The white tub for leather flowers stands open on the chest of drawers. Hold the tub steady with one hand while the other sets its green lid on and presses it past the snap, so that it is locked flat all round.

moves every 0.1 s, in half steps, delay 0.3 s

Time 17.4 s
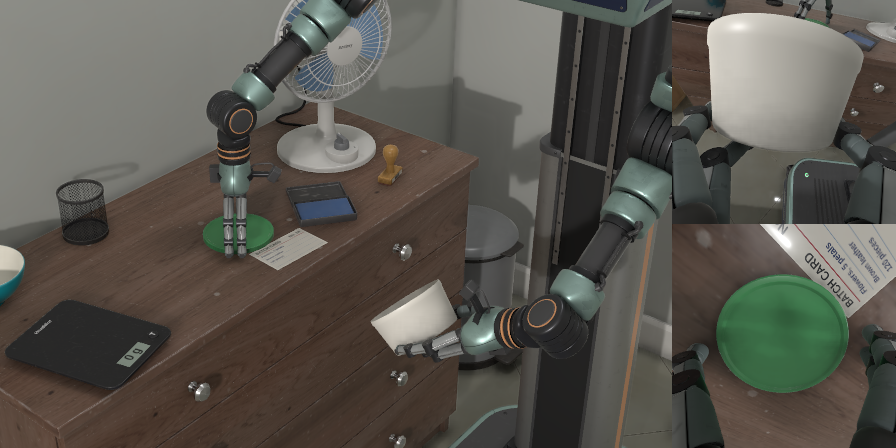C531 R456769697500600499501499400126t500418641i512580643m488582642e512661727 L539758602431545557560491580078t500553645i512433645m488482644e622680610

Rt500508502i500493501
Rt500497499i500497501m500499501
Rt500501501i500494502m500496502
Rt500503502i500494503
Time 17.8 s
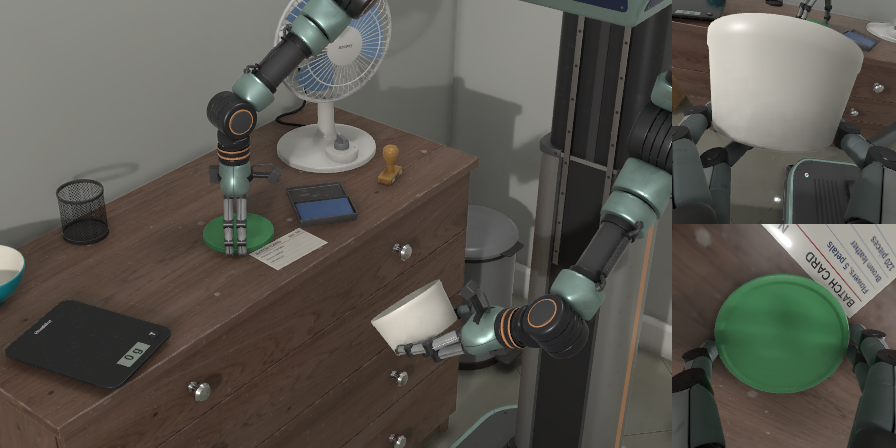C531 R456769697500600499501499400126t500425644i512570646m488570646e512661727 L539758602431545557560491580078t500553645i512433645m488482644e622680610

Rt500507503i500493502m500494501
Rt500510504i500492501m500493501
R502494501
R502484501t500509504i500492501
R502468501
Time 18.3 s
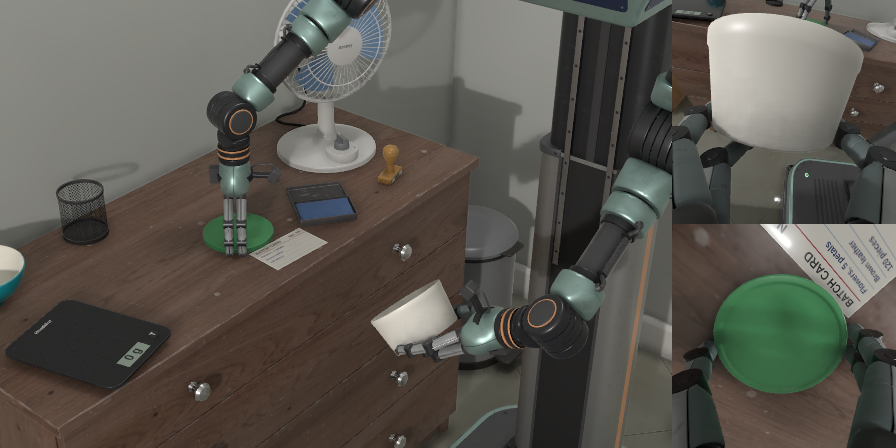C531 R456769697500600499501499400126t500423644i512569647m488569647e512661727 L539758602431545557560491580078t500553645i512433645m488482644e622680610

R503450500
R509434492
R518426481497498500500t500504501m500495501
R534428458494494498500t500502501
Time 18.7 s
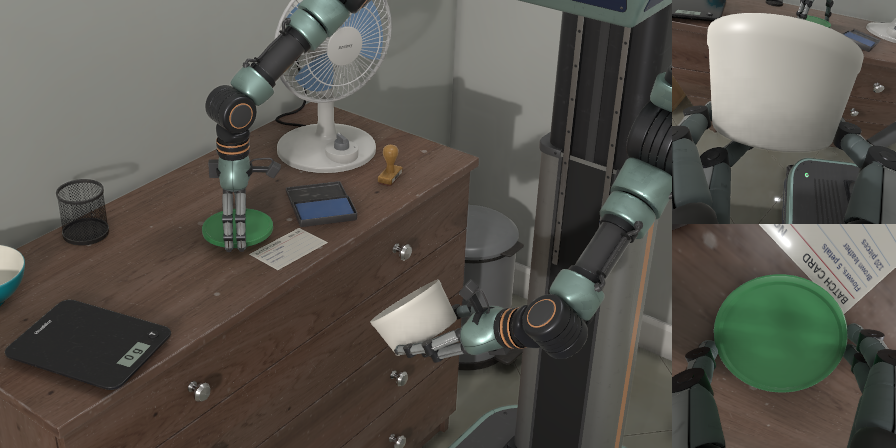C531 R456765697500600499501499400123t500426646i512566646m488567647e511659729 L539758602431545557560491580078t500553645i512433645m488482644e622680610

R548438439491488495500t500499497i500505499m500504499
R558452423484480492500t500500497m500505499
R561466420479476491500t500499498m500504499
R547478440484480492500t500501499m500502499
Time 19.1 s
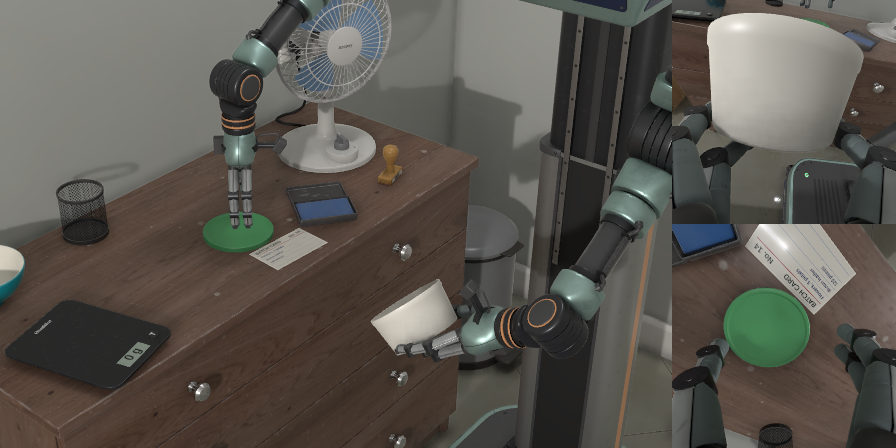C531 R461751691501600496504496400111t500432648i512561647m488561648e508648739 L539758602431545557560491580078t500553645i512433645m488482644e622680610

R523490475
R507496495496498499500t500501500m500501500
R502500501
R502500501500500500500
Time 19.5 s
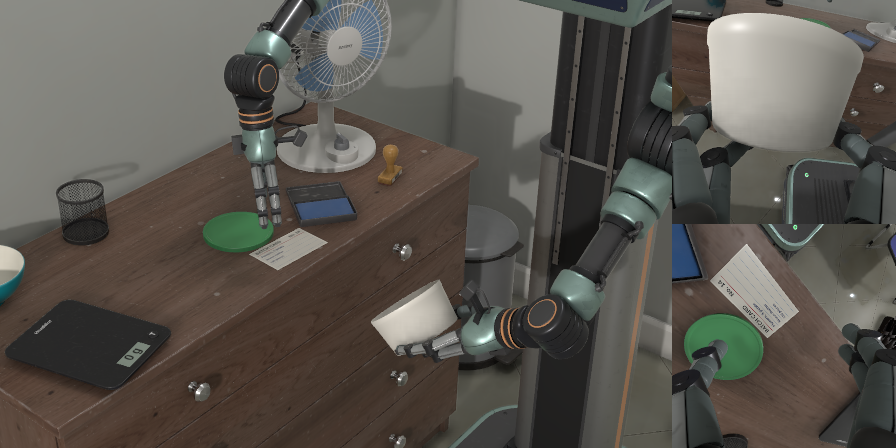C531 R472745677507599486517485403116t500433646i512566646m488565647e508646740 L539758601431545557560491580078t500553645i512433645m488482644e622680610

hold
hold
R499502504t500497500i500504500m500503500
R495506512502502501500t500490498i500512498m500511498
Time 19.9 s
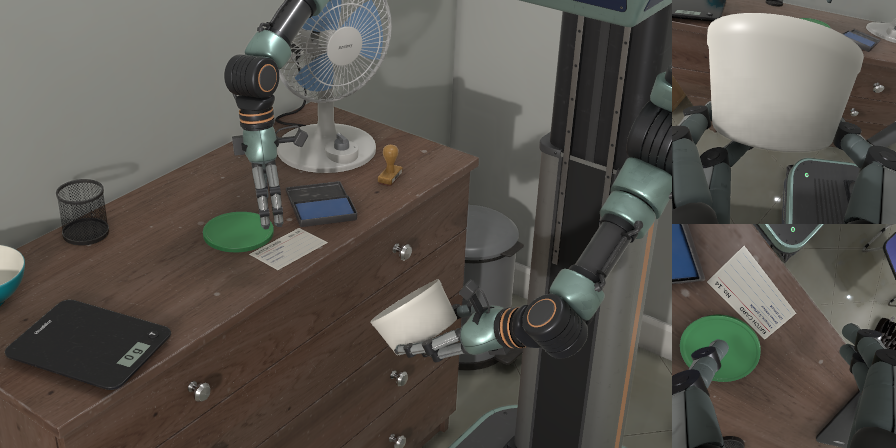C531 R472745677508599485517484403116t500433646i512566646m488566647e508646741 L539758602431545557560491580078t500553645i512433645m488482644e622680610

R488514524506506502500t500483494i500519493m500519493
R480522533507508504500t500485493i500517492m500517492
R470532545509510505500t500489494
R465538554512512505500t500493496i500505497
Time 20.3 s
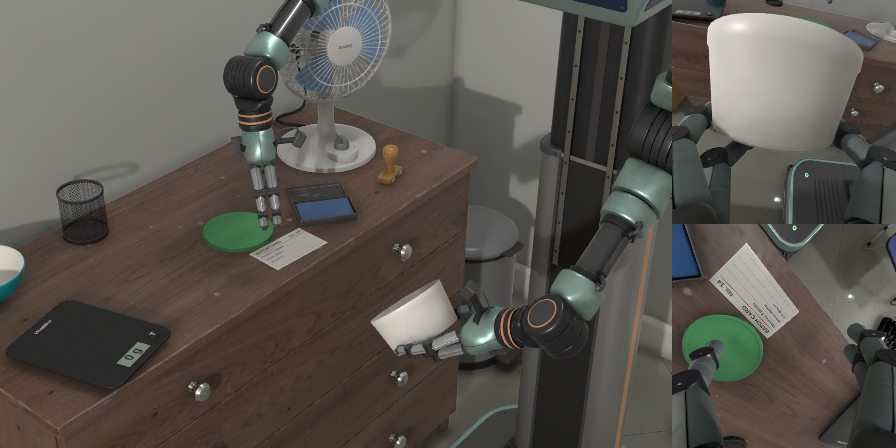C531 R471746678508599486517485403124t500429645i512570646m488570646e509647740 L539758602431545557560491580078t500553645i512433645m488482644e622680610

R463540557512514505500t500496498
R465538554512512505500
R473532545511510506500
R479524535509508505500
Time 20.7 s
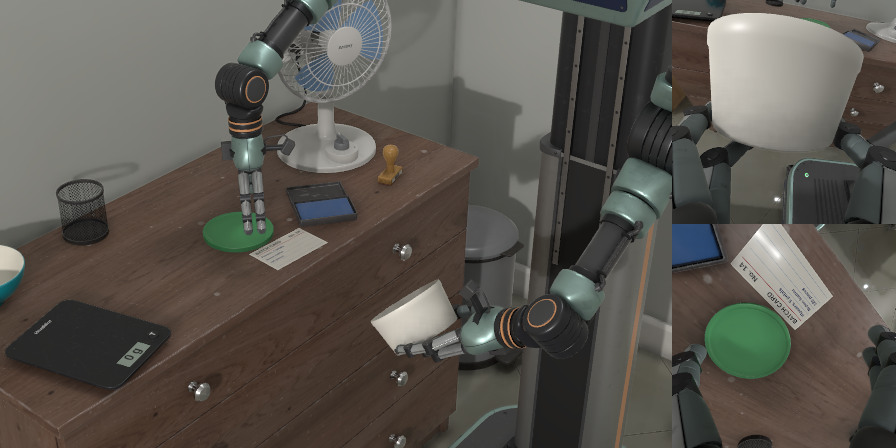C531 R464753689504600493509493401126t500413638i512587639m488587639e509650738 L539758602431545557560491580078t500553645i512433645m488482644e622680610

R487516525505506504500
R490508515503504503500
hold
hold
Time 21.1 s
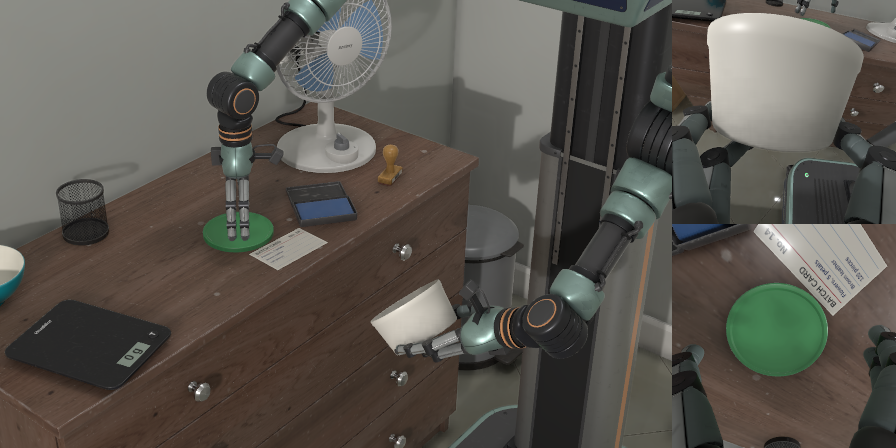C531 R457760698501600499502499400126t500412637i512587639m488587638e510654734 L539758602431545557560491580078t500553645i512433645m488482644e622680610

R503498500
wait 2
R503502500
R503508500497500500500
R501518498494500501500
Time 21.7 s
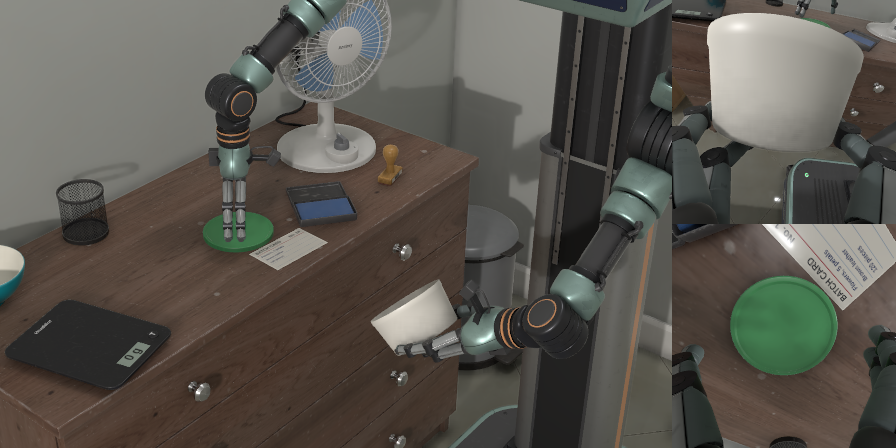C531 R456761699500600500501500400126t500412637i512587639m488587638e510655733 L539758602431545557560491580078t500553645i512433645m488482644e622680610

R502526501494500501500
R502528501
R503524500t500504503i500496503m500495503
R503518500t500512508i500488508m500487508
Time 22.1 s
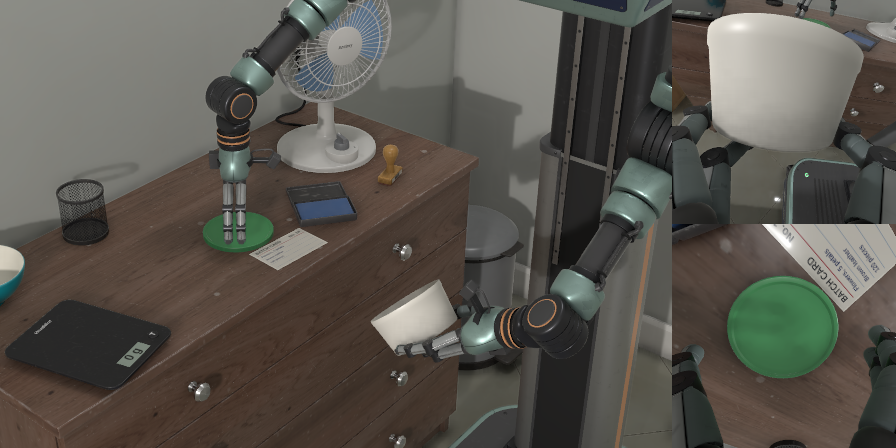C531 R456763699500600498501498400126t500412637i512587639m488587638e510656732 L539758602431545557560491580078t500553645i512433645m488482644e622680610

R503510500t500512508i500488508
Rt500513505i500487505m500488505
Rt500513503i500490502m500488502
Rm500491501
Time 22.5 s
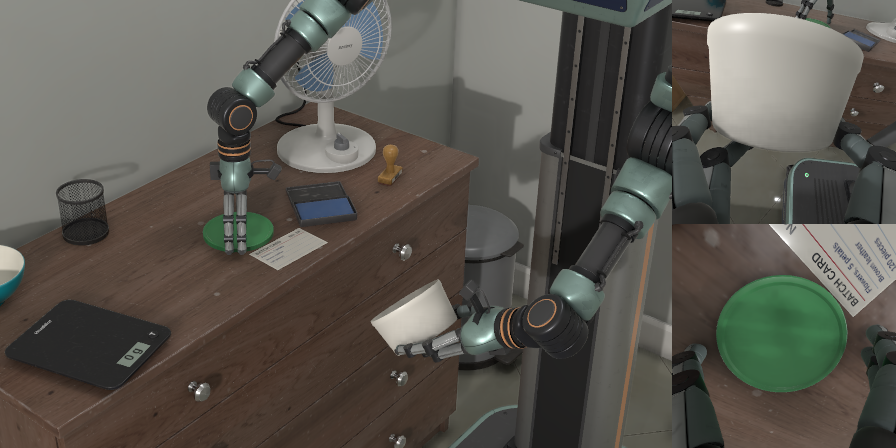C531 R457769699500600497501497400126t500416640i512584641m488583641e511660728 L539758602431545557560491580078t500553645i512433645m488482644e622680610

Rt500507502i500495500
Rt500497499i500498501m500498501
Rt500500501i500496502m500495502
Rt500501501i500497502m500496502
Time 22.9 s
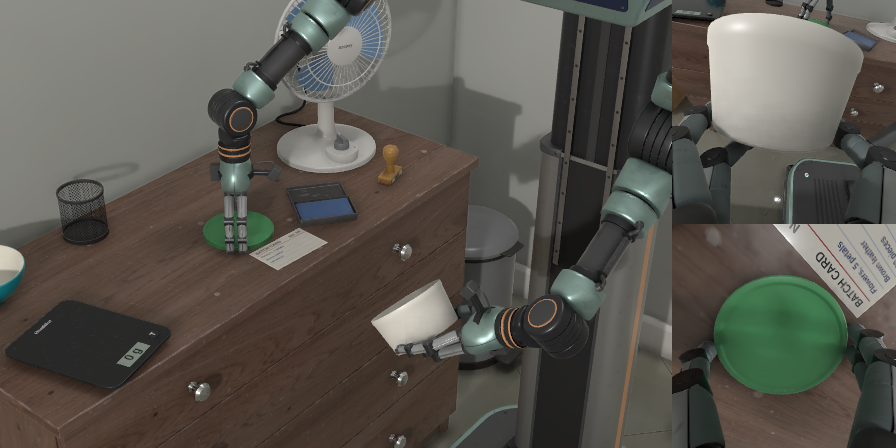C531 R457769699500600498501498400126t500423643i512570646m488569646e511660728 L539758602431545557560491580078t500553645i512433645m488482644e622680610

Rt500509505i500493501m500491501
hold
hold
R502498501
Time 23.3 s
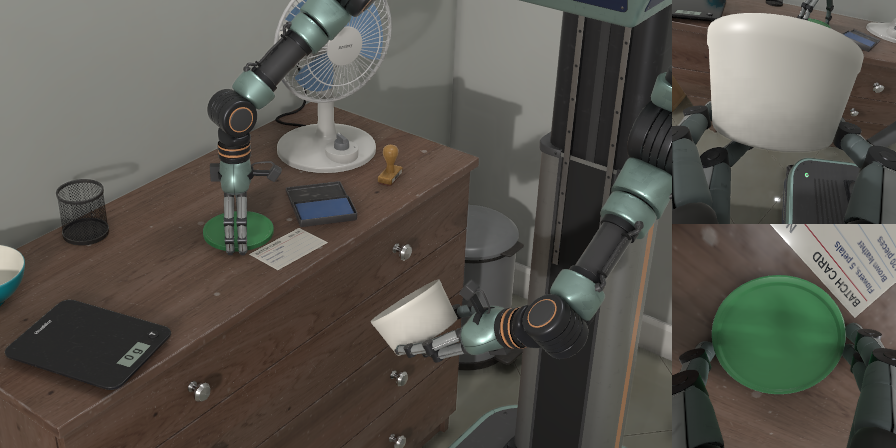C531 R456769699500600497501497400126t500421643i512568647m488568647e511660728 L539758601431545557560491580078t500553645i512433645m488482644e622680610

R502492501 Lt500477499i500539502
R502482501
R503470500
R505460497
